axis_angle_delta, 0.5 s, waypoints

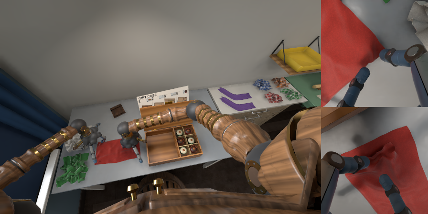R 445 133 57, 1 0 -100, -33 94 0, 32, tips 0 -26 179, 146 0 157, 0 26 179, -146 0 158. L 514 395 53, 0 0 -100, 2 100 0, 33, tips 0 26 179, 146 0 157, 0 -26 179, -146 0 157. Base. Camera 106 -10 1009, 55 -11 -83, -19 -98 0

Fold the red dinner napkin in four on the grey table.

right position: -3.1 -0.1 0.1; rotation: 0.00 0.02 1.00 9.4; gripper: 3.3; thumb: 0.0 0.0 0.0; index: 0.0 0.0 0.0; middle: 0.0 0.1 0.0; ring: 0.0 0.0 0.0
left position: 0.0 0.0 0.0; gripper: 3.3; thumb: 0.0 0.0 0.0; index: 0.0 0.0 0.0; middle: 0.0 -0.1 0.0; ring: 0.0 0.0 0.0
base: 0.0 0.0 0.0
